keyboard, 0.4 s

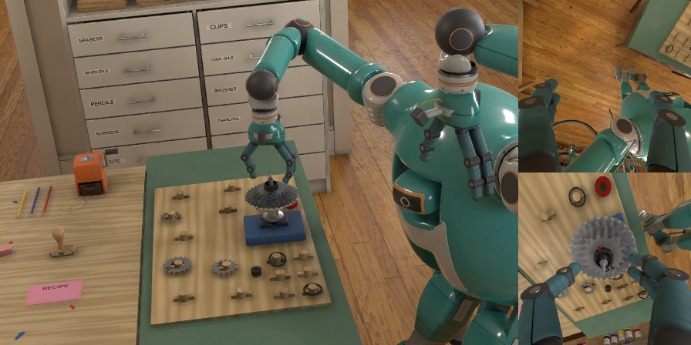R -40 911 1696, 2 100 0, 96 -1 -29, 68, tips 0 -43 145, 12 42 146, -12 41 146. L 269 622 1127, 0 100 0, -42 0 91, 126, tips 0 75 145, 12 -74 147, -12 -74 147. Base. Camera 1092, -3 47 88, 100 7 0

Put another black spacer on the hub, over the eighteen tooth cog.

R> d20 r25 s67 e12 x17 thumb 0 1 0 index 0 -1 0 middle 0 -1 0
